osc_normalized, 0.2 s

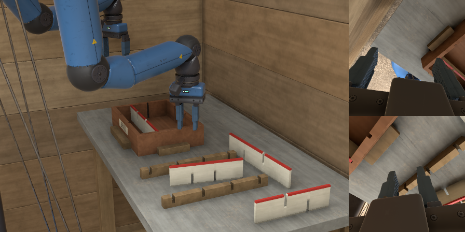R 418 -267 108, 0 0 -100, 43 -90 0, 34. L 604 199 216, 0 0 -100, 0 -100 0, 94. Base. Camera -614 -1040 601, 74 59 -34, 62 -79 -2

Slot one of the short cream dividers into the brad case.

[-0.075, -0.280, 0.001, -0.001, -0.003, -0.187, 0.29, 0.000, 0.000, 0.000, 0.000, 0.000, 0.000, -1.00, 0.000, 0.000, 0.000]
